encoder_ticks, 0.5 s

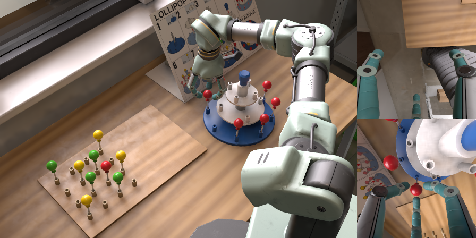R joints 100 91 -111 83 -119 95 46, 327 -659 862, -2 -2 -100, -13 99 -2, 35, tips 0 -26 146, 22 13 146, -22 13 146. L joints 115 41 -89 113 -108 122 -59, 415 180 1103, 0 0 -100, 0 -100 0, 142, tips 0 82 147, 71 -41 147, -71 -41 147. Torso joints 338. Base. Camera 87 348 1887, 21 -64 -74, -95 -31 0
3180,3083,784,2989,696,3128,2573,35,0,-26,146,22,13,146,-22,13,146,3359,2519,1030,3331,824,3432,1382,142,0,82,147,71,-41,147,-71,-41,147,338,0,0,2048

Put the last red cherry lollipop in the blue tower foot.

3201,3033,830,3114,667,3202,2629,34,0,-25,147,22,13,146,-22,12,147,3359,2519,1030,3330,823,3433,1381,142,0,82,147,71,-41,147,-71,-41,147,338,0,0,2048
